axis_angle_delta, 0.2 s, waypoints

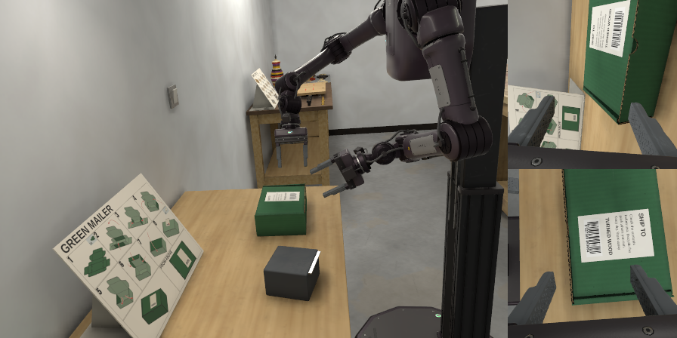R 444 -85 167, -1 42 -91, 100 3 0, 77. L 347 54 150, 91 3 -41, -41 -1 -91, 77. Base. Camera 300 1274 639, 19 -92 -33, -98 -16 -11

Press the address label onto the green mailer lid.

right position: -0.1 -1.2 0.7; rotation: -0.13 0.61 -0.78 0.6
left position: 0.1 0.1 -0.1; rotation: -0.36 -0.78 0.51 0.2
base: 0.0 0.0 0.0
